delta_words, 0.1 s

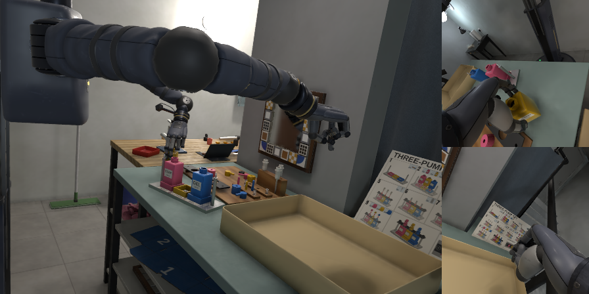R 296 161 864, 40 90 17, 84 -43 33, 0, tips 21 44 80, 18 47 124, 6 44 75, -10 40 66, -22 39 60. L -156 371 1397, 0 100 0, 8 0 100, 63, tips 15 -7 124, 24 -85 125, 6 -85 125, -10 -40 66, -22 -39 59. Base. Camera 456, 3 22 97, 99 -12 0

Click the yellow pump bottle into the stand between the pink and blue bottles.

R right 0t500500500i500501501m500500500r500500500l500499500 L right 0 close 21t500488500i500512500m501512500r500500499l500500500 B500500500
